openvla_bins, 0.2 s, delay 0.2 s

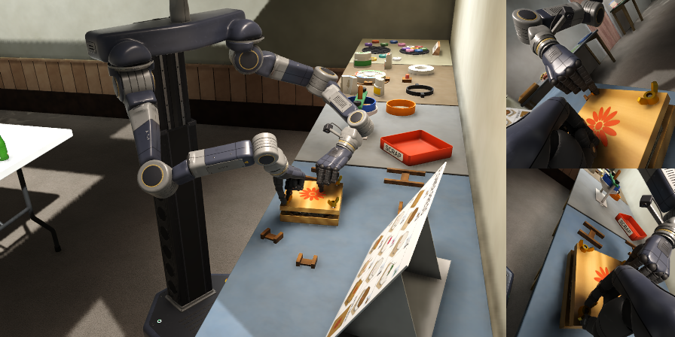R 98 88 1490, 5 89 44, 60 -38 70, 3, tips 13 34 124, 16 59 126, 7 45 63, -10 42 56, -22 42 51. L 214 63 1546, -14 95 27, 72 -9 69, 0, tips 21 -44 80, 17 -47 124, 6 -44 74, -10 -40 67, -22 -39 60. Base. Camera 1658, -5 -90 -44

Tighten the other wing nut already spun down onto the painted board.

128 128 128 130 151 139 0 129 128 128 128 128 128 128 128 128 128 128 128 128 128 128 128 128 128 128 128 128 0 128 128 128 128 128 128 128 128 128 128 128 128 128 128 128 128 128 128
